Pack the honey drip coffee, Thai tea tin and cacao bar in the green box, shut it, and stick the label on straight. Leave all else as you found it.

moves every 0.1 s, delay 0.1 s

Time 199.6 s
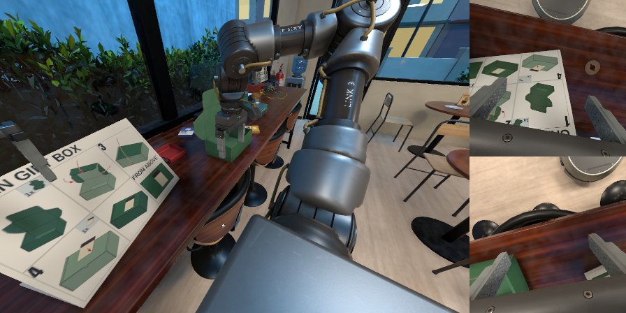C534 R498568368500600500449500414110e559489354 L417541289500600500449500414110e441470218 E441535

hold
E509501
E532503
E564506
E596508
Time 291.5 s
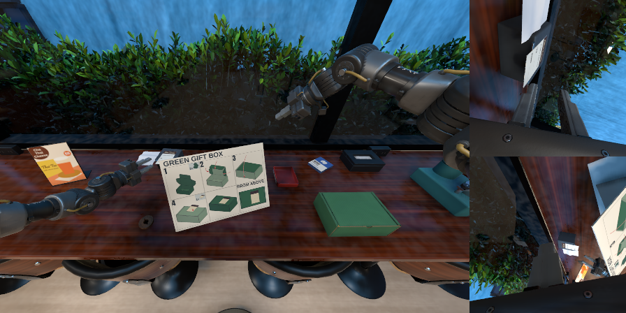C539 R544571406445574538495543410000e605526321 L396628399542520588502402521030e359576289 E500540

hold
hold
hold
L502512505500501500500
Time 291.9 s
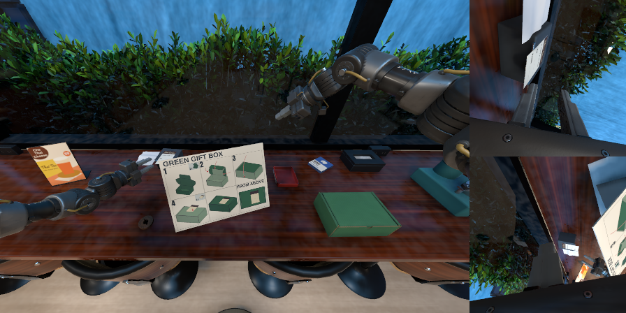C539 R544571406445574538495542410000e605526321 L396628399542520588502402521030e359576288 E500540

L504524510
L506527514501501500500
L506523515
L507515514
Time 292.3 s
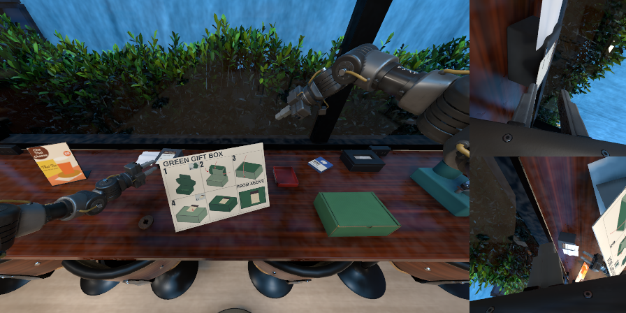C539 R544571406445574538495542410000e605526321 L397636403544519588502402520030e365583293 E500540

L507507514
L507503513
L507503513500500500470
L504502508
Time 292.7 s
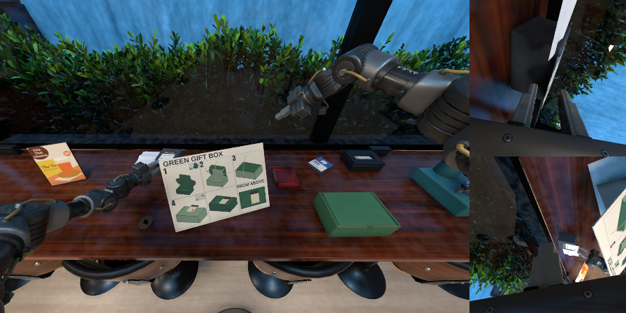C539 R544571406445574538495542410000e605526321 L400641409544519588502402520030e372588298 E500540

hold
L500499500
hold
hold
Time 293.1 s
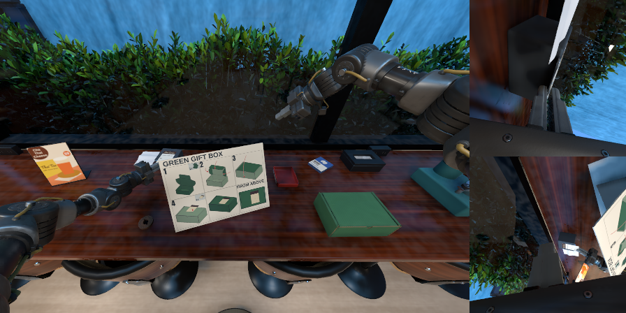C539 R544571406445574538495542410000e605526320 L401641411544518588502402519002e374589299 E500540

L500506499
hold
hold
hold
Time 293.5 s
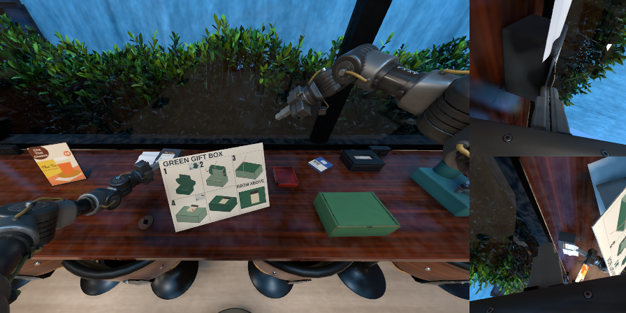C539 R544571406445574538495542410000e605526321 L401640412544517588502402518000e374590300 E500540

L500496498
L500484497
L500468494e478467493
L500458489e475462491
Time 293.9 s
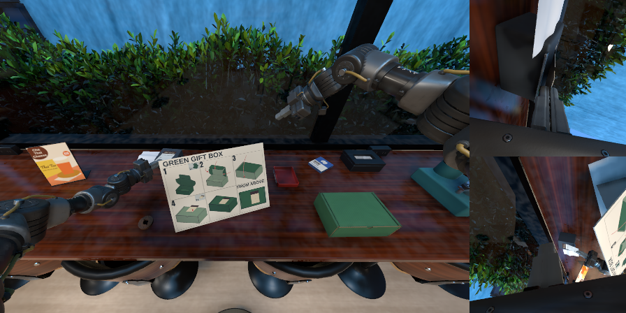C539 R545572406445574538495542410000e605526320 L402635410544519588502402520000e372586298 E500540

L507452488502500500500
L517452490507501500500
L535459496516504500500
L549468501524505501500
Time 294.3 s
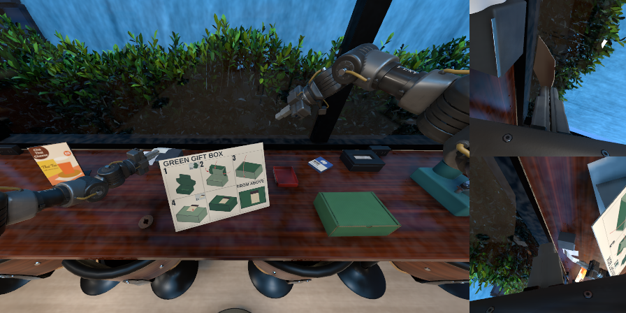C539 R544571406445574538495543410000e605526321 L406615407544512589502401512000e362573295 E500540

L551473503526502501500
L542476502523500500500e525523517
L524485500514499499500e517514511
Le508506505
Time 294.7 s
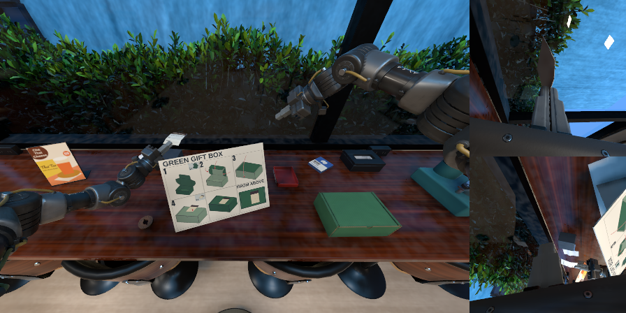C539 R544572406445574538495542410000e605526320 L426604407547483587503402479000e370581299 E500540

hold
hold
hold
B500500504
